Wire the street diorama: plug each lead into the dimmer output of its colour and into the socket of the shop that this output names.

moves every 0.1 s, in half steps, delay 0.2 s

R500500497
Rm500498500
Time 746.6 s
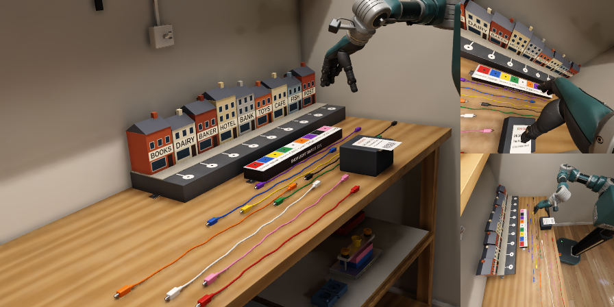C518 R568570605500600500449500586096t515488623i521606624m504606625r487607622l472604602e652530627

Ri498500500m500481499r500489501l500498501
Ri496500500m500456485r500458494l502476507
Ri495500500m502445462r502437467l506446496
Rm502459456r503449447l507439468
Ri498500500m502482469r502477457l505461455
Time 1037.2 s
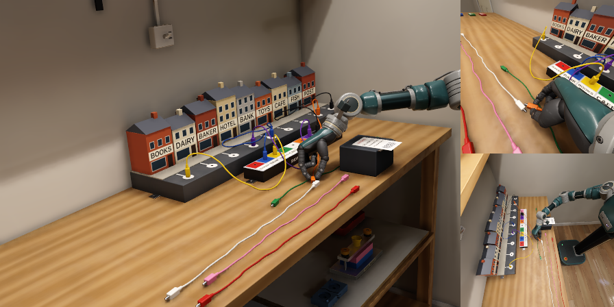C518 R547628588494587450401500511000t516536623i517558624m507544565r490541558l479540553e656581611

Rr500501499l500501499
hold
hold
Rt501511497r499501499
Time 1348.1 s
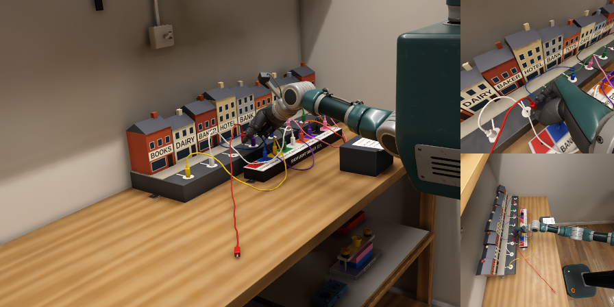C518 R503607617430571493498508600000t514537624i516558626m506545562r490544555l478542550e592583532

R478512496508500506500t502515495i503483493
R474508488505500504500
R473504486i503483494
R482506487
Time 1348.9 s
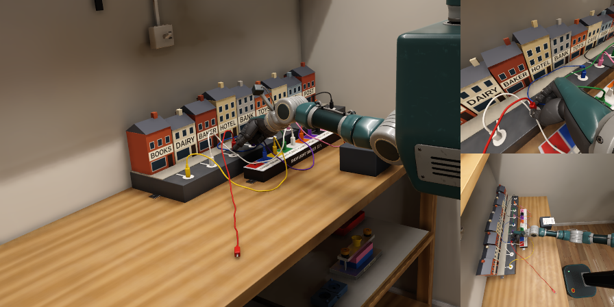C518 R496612616426568498497500600000t514536624i517557626m506545562r490543555l478542550e588585529

R500502497
Rt503519494i503480492
Rt503522492i504477490
Rt503525490i503474488
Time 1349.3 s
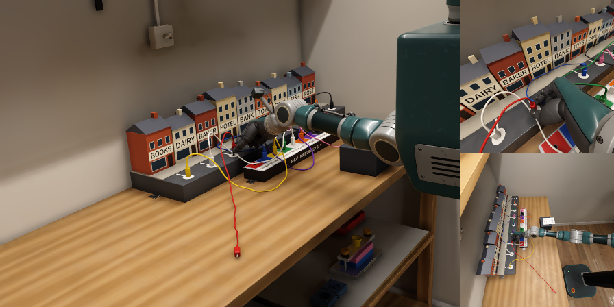C518 R496614615426568498497500600000t514536624i517557626m506545562r490543555l478542550e587585528

Rt504528488i505471486
Rt504531486i506469484
Rt505532485i506467483
R501502496
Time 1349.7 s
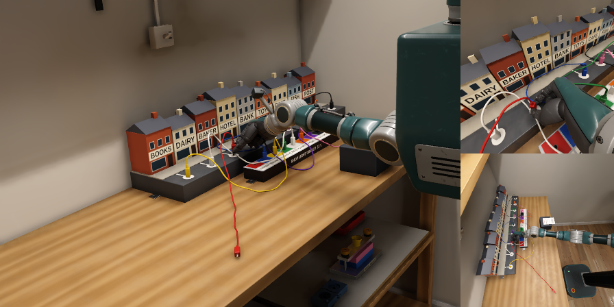C518 R496614616426568498497500600000t514536624i517557626m506545562r490543555l478542550e587585528

R501508496498500499500
R499516494498500496500
R499520494
R499524492
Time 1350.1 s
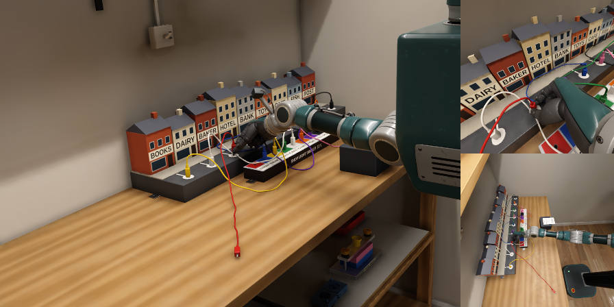C518 R496614615426568498497500600000t514537624i516557626m506545562r490543555l478542550e587585528

hold
hold
hold
R499522494495500496500t504533484i507465481
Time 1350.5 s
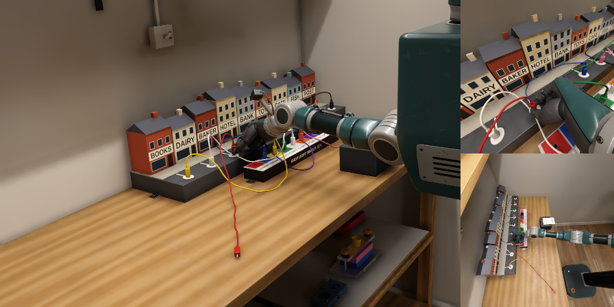C518 R496615615427568498497500600000t515537624i516557626m506545562r490543555l478542550e587585528

Rt504535483i507464480
R499524492497500500500
R500526490500500503500t504535482
R499524492499500494500
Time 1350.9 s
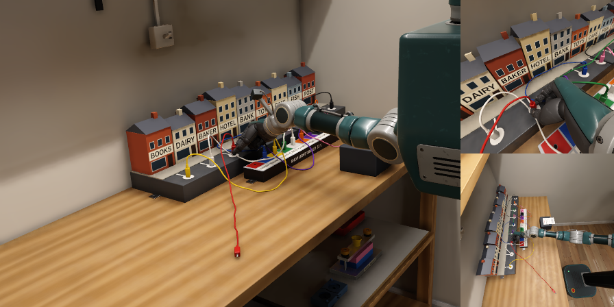C518 R496615616427568498498501600000t515537624i516557626m506545562r490543555l478542550e586584529

R495522494495500484500
R496522492494500488500
R499524492496500499500
R501524491498500503500
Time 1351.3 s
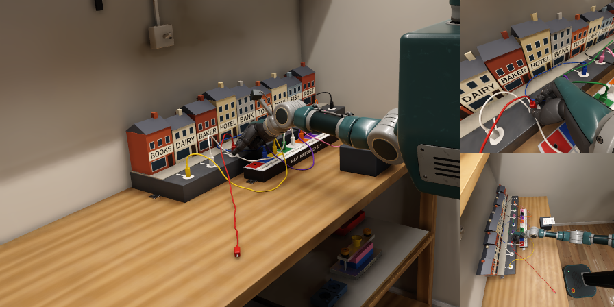C518 R496616616428570498498501600000t515537624i516557626m506545562r490543555l478542550e585584529

hold
hold
hold
R499520494
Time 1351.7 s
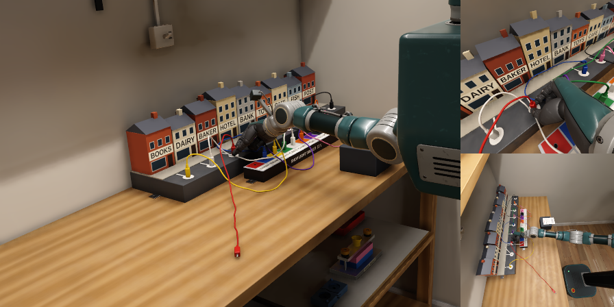C518 R496616615428569497498502600000t515538624i516558626m506545562r490543555l478542550e585584529

R501520496
R501522496
hold
R499514494t504534483
R501504496
